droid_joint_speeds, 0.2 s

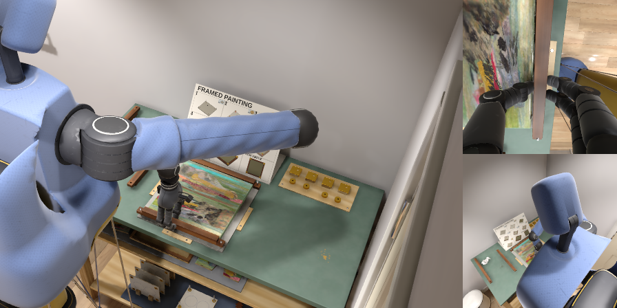R joints 77 42 -123 135 -69 -34 1, 376 -217 58, -3 -5 -100, -100 1 3, 18, tips 0 -20 176, 15 20 177, -15 20 177. Torso joints 929. Base. Camera -646 -862 1571, 66 28 -70, 43 -90 5

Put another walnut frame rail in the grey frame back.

[-0.01, 0.00, -0.02, 0.01, 0.01, -0.02, 0.00, 0.98, 0.000, 0.000, 0.000, 0.000, 0.000, 0.000, 0.000, 0.000, 0.000, 0.004, 0.000, 0.000, 0.00]
